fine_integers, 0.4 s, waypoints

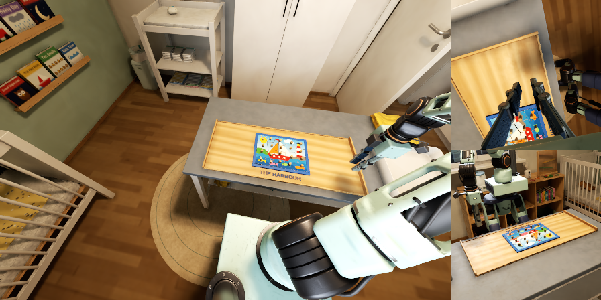R 408 -313 146, 0 0 -100, -100 0 0, 24. Base. Camera -11 149 726, 54 11 -83, 20 -98 0
40836,-31315,14575,22178,-22247,-90,2353,0,0,0

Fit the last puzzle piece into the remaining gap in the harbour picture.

done
